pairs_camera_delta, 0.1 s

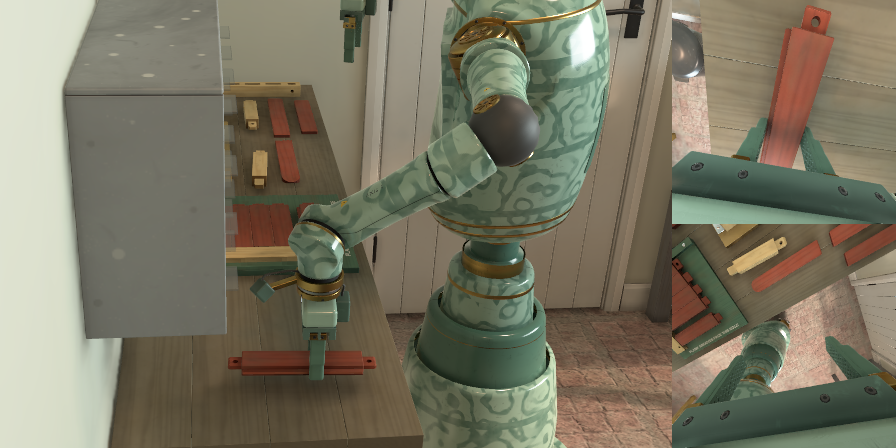R 35 -372 2064, -4 90 44, 14 -43 89, 110. L -30 203 1446, -5 89 45, -6 -45 89, 45. Base. Camera 867, 4 -90 -44

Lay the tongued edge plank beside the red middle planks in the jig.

R: position x=+0 y=+0 z=+1 | L: position x=-2 y=-37 z=+43 rotation rx=-0.4 ry=+8.5 rz=+4.2 grip=-11 | base forward=+0 left=+0 turn_left=+0.0
